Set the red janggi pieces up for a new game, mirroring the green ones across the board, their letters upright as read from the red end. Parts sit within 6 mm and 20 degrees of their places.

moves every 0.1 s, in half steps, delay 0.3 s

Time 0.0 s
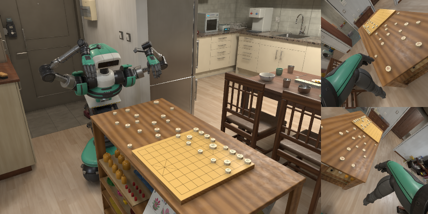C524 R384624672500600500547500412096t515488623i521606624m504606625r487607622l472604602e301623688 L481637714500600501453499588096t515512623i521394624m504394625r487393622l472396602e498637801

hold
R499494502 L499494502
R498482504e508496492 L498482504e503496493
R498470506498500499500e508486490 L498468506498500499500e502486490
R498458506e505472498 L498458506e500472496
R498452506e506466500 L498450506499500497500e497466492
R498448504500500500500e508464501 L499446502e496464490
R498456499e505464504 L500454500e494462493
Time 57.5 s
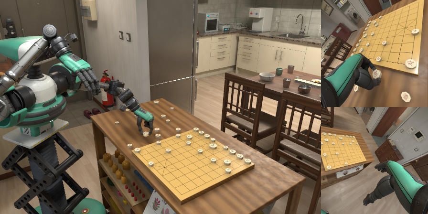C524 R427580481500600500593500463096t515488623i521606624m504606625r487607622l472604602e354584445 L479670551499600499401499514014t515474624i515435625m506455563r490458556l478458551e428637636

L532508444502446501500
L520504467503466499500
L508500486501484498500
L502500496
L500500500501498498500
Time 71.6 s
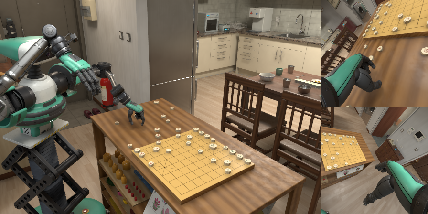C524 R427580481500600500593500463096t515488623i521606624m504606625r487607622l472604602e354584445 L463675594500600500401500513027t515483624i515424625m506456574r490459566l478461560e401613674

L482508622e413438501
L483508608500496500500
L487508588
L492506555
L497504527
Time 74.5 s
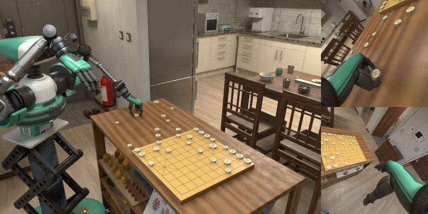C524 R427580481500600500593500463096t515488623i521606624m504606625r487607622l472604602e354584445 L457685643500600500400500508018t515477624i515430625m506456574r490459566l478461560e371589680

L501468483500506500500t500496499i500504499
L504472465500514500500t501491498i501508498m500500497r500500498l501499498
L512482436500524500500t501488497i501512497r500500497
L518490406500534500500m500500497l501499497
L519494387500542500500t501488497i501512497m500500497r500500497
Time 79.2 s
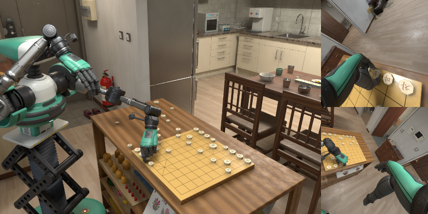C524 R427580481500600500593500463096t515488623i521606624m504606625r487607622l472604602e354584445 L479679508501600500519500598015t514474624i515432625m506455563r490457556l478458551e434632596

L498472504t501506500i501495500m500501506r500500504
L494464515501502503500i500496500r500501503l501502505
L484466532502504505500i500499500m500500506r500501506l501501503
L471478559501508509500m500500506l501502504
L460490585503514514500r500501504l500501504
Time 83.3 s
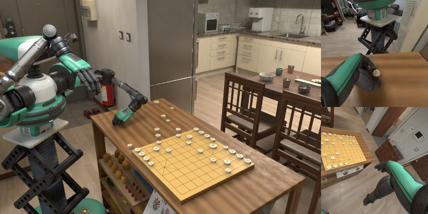C524 R427580481500600500593500463096t515488623i521606624m504606625r487607622l472604602e354584445 L430685615460584537568500573025t515481624i515426625m506457574r490460566l479461559e408626667

L498500499t500489498i501512498m500500497r500500497
Lt500492498i501508498m500500497r500500497l501499497
L498496499498500499500t500496500i500504500m500500497r500500497
Lt500499500i500501500m500500497r500500497l500500498
Lm500500497l500499498
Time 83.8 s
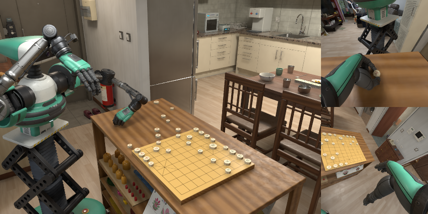C524 R427580481500600500593500463096t515488623i521606624m504606625r487607622l472604602e354584445 L429685615460584537568500573010t516471623i516436624m506457570r490460563l479461556e408626667

Lt500497500i500503500m500499498r500499498
L500500500
Li500504499r500498499l500499500
Lt500495499i500505498
L500498500i500505499
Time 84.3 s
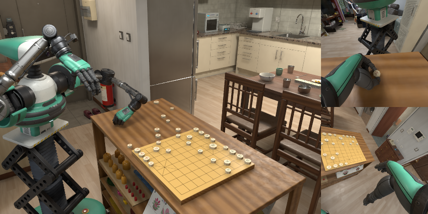C524 R427580481500600500593500463096t515488623i521606624m504606625r487607622l472604602e354584445 L429685615460584537568500573011t515471624i516435625m506456566r490459559l479460553e408625667

L500484500
L501470498
L506468485500494500500
L516472468500486500500
L533482442500472500500
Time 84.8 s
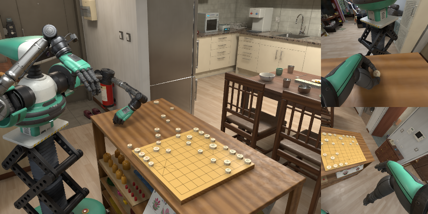C524 R427580481500600500593500463096t515488623i521606624m504606625r487607622l472604602e354584445 L429683615460584537568500573010t515471624i515435625m506456566r490458558l479459553e408625668

L550490417500462500500
L557494400500454500500t501495499i501506498
L559494395500450500500t501493499i501508498
L560494393498450499500t501492498i501509498m500500499r499500499l500500499e533520457
L560492393498450499500t501490498m500499498r499499498
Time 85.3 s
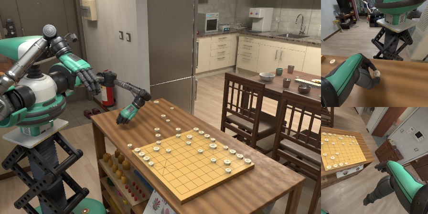C524 R427580481500600500593500463096t515488623i521606624m504606625r487607622l472604602e354584445 L438677599453584527549500587010t515471624i515435625m506456566r490458558l479459553e413628663

L558486392498448499500t501489497i502511497
L558478392499448497500t501488497i502512496l500499499
L558470392499448497500m500500499
L558466392499448497500r500500499
L558478392498448499500
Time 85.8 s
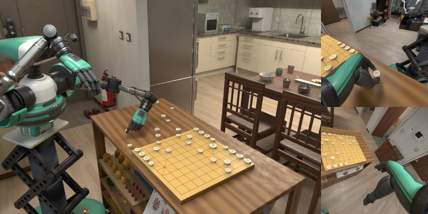C524 R427580481500600500593500463096t515488623i521606624m504606625r487607622l472604602e354584445 L453675569445583502504500600010t516470624i515436625m506455564r490457557l478459552e421635650

L558492392498448499500e524500454
L556500391499448497500
L556502391499448497500
L556502391499448497500
L556502391499448497500
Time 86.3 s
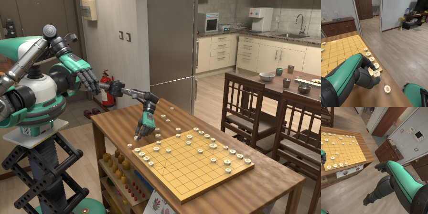C524 R427580481500600500593500463096t515488623i521606624m504606625r487607622l472604602e354584445 L469669538450583477458499591010t516471624i515437625m506455563r490457556l478458551e428636637

L556504391499448497500
L555506389499448497500
L555506389499446497500
L554506390499448497500e498476384
L547504403499454497500e490472383
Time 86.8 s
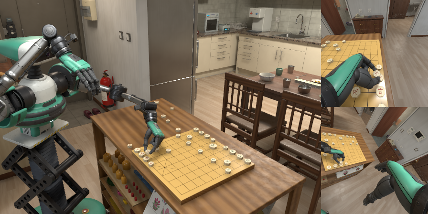C524 R427580481500600500593500463096t515488623i521606624m504606625r487607622l472604602e354584445 L484670507465584457421499562010t516471624i515437625m506455563r490457556l478458551e434635617

L538502418499462497500
L525504450501474498500
L514502478
L507500494501494498500t500490497i501509497
L503500499t500494499i501505499
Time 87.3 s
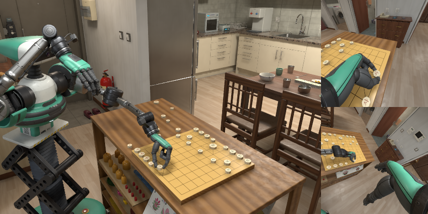C524 R427580480500600500593500463096t515488623i521606624m504606625r487607622l472604602e354584445 L496671481484583447404499526010t516471624i515437625m506455563r490457556l478458551e432629587

Lt500495499i501504499m500500501r500500501l501501501
Li501505499m500501502
L498500499501500498500t500495499r500501502l501501502
Lm500500502
hold
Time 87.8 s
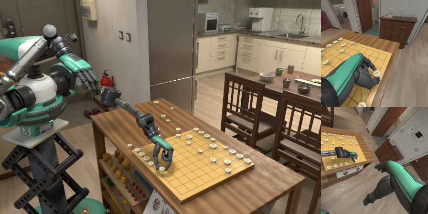C524 R427580481500600500593500463096t515488623i521606624m504606625r487607622l472604602e354584445 L498672480487584447403499522010t515471624i516436625m506455563r490457557l478458552e430628581

L501502503
L503516503
L503530503
L501530503
L501524503
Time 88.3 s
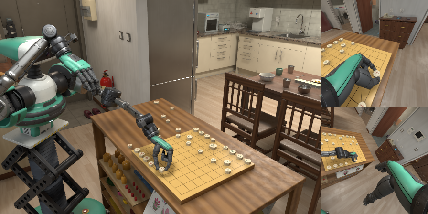C524 R427580481500600500593500463096t515488623i521606624m504606625r487607622l472604602e354584445 L498672480488584447403500522010t515471624i516436625m506455565r490458558l479459553e430628582

L500516500
L498510499
hold
Lt501494498i501507498
Lt501493498i501508498m500500499r500499499l500500499
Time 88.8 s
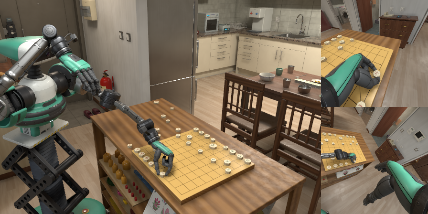C524 R427580481500600500593500463096t515488623i521606624m504606625r487607622l472604602e354584445 L498679480488584447403500523010t515471624i516436625m506455565r490458558l479459553e429631580

Lt500492498i501509498m500500498r500499498
Lt500493498i501507498m500500499
L500504500t500498500i500502500r500501500
Lt500501500i500499500m500500501r500501501l500500501
Lt500502500i500498500
Li500498500m500500501r500500501
L498502499t499503500i500497500
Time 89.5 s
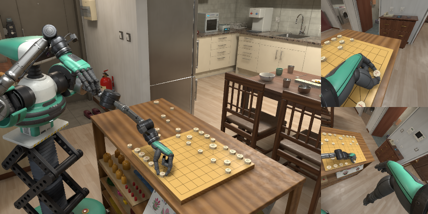C524 R427580481500600500593500463096t515488623i521606624m504606625r487607622l472604602e354584445 L498679480488584447403500523010t516471624i516436625m507455564r490458557l478459552e429631580

L498498499t499507500i500494500m500500502r500500501l501500501
L500486500t499512500i500489500m500501505r500500502l501501504
L499472502t499512500m500500506
L498464516503506499500t499505500i499496500m500500505r500500502l500501504
L497464538505516498500m500500504r500500502l500501503
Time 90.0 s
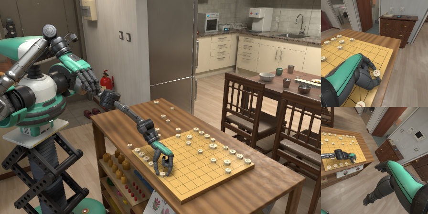C524 R427580481500600500593500463096t515488623i521606624m504606625r487607622l472604602e354584445 L498679480488584447403500523018t516476624i516430625m507456566r490458559l478459554e429631580

L497472570508530497500l500500502
L495484600513540495500t500499500i500501500r500500502l500500501e525500597
L494490619516548494500r500500502
L492490624516552492500r500500502l501500501
L489492625515554489500
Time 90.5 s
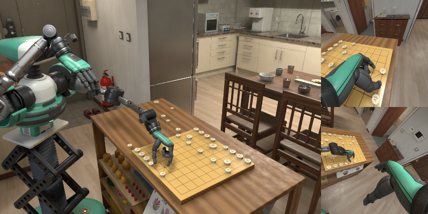C524 R427580480500600500593500463096t515488623i521606624m504606625r487607622l472604602e354584445 L497671491482587454407501537028t515483624i515424625m507456574r490458562l478461559e433630591

L489494625516554487500r500501501
L489496625514552486500m500500501r500501501
L489496625512552486500e491492574
L488498627511552485500r500501501
L488500627511552485500
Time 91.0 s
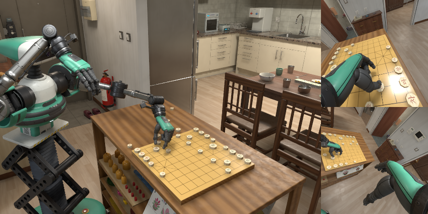C524 R427580481500600500593500463096t515488623i521606624m504606625r487607622l472604602e354584445 L495670526476595478435501576027t515483624i515424625m507456574r490459565l479461560e435630616

L486504626509554484500
L486508626507554483500
L487522629505552483500
L488534627502550484500e471496553
L488534612500546485500
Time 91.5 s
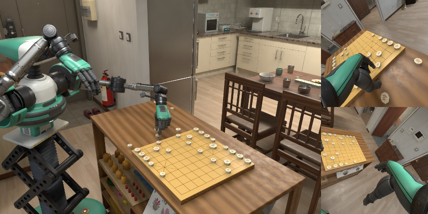C524 R427580481500600500593500463096t515488623i521606624m504606625r487607622l472604602e354584445 L493670561485599496478501597027t515483624i515424625m507456575r490460566l479461560e431629636

L491526594501538487500
L494518560501524492500
L497508527499512497500
L499502508500504500500
L499500502
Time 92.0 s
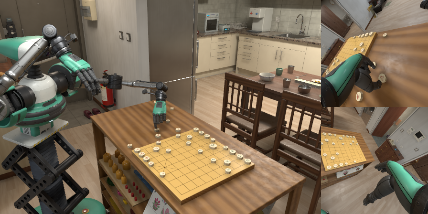C524 R427580481500600500593500463096t515488623i521606624m504606625r487607622l472604602e354584445 L491678591499600500518500598027t515483624i515424625m507456575r490460566l479461560e424629649

L499500502
hold
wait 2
L501512498500498500500
L499526497
L499528497500498500500
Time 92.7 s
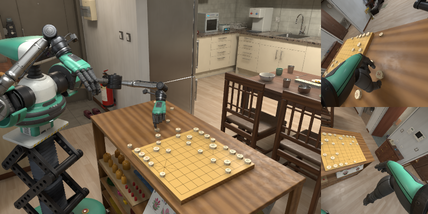C524 R427580481500600500593500463096t515488623i521606624m504606625r487607622l472604602e354584445 L491678593500600500521500598027t515483624i515424625m507456575r490460566l479461560e424629650

L500522500
L500514500
L500510500
hold
hold
